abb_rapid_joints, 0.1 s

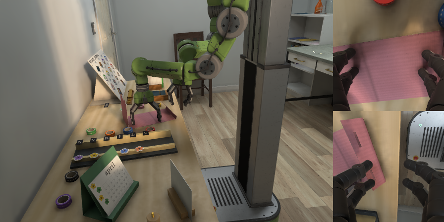R joints -49 -43 40 100 137 110 13, 275 -29 69, 19 0 -98, -98 -1 -19, 50, tips 19 -33 146, 18 33 146, -18 33 146, -18 -33 146. L joints -26 5 11 78 142 114 -7, 442 24 15, 0 0 -100, 100 10 0, 108, tips 18 62 146, 18 -62 147, -18 -62 147, -18 63 147. Torso joints 769. Base. Camera 386 1067 503, -4 -92 -40, -100 7 -7
T_ROB_R: MoveAbsJ [-48.9,-42.6,40.5,99.6,136.5,109.6,12.6], vmax, fine, tool0;
T_ROB_R: g_MoveTo 50.3;
T_ROB_R: Set_thumb [18.6,-33.3,146.2];
T_ROB_R: Set_index [18.4,33.0,146.4];
T_ROB_R: Set_middle [-18.4,32.8,146.4];
T_ROB_R: Set_ring [-18.4,-32.8,146.4];
T_ROB_L: MoveAbsJ [-25.6,5.0,10.7,77.6,142.3,114.2,-6.6], vmax, fine, tool0;
T_ROB_L: g_MoveTo 108.1;
T_ROB_L: Set_thumb [18.4,62.2,146.4];
T_ROB_L: Set_index [18.4,-61.9,146.8];
T_ROB_L: Set_middle [-18.4,-61.9,146.8];
T_ROB_L: Set_ring [-18.4,63.1,146.7];
Set_torso [768.6];
Set_base [0.0,0.0,0.0];

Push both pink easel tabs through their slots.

T_ROB_R: MoveAbsJ [-48.2,-41.9,40.1,99.1,136.7,108.6,12.4], vmax, fine, tool0;
T_ROB_R: g_MoveTo 50.4;
T_ROB_R: Set_index [18.4,33.1,146.3];
T_ROB_R: Set_middle [-18.4,32.8,146.1];
T_ROB_R: Set_ring [-18.4,-32.9,146.4];
T_ROB_L: MoveAbsJ [-25.6,3.2,10.9,78.8,142.3,113.7,-10.1], vmax, fine, tool0;
T_ROB_L: g_MoveTo 106.5;
T_ROB_L: Set_thumb [18.4,61.6,146.6];
T_ROB_L: Set_index [18.4,-60.3,147.4];
T_ROB_L: Set_middle [-18.4,-61.4,147.0];
T_ROB_L: Set_ring [-18.4,59.6,146.7];
Set_base [0.1,0.0,0.0];
